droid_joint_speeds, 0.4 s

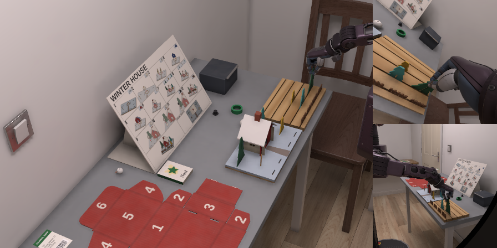R joints 102 75 -117 108 65 -36 35, 509 -309 114, 8 2 -100, 98 20 8, 0, tips 13 32 105, 14 45 106, 5 37 60, -8 35 52, -18 33 48. Torso joints 637. Base. Camera -381 1155 1242, 57 -53 -63, -71 -71 -5

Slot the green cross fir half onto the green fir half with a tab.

[0.02, 0.00, 0.00, 0.01, 0.01, -0.01, 0.00, 1.00, 0.000, 0.000, 0.000, 0.000, 0.000, 0.000, 0.000, 0.000, 0.000, 0.000, 0.000, 0.000, 0.000, 0.000, 0.000, 0.002, 0.000, 0.000, 0.000]
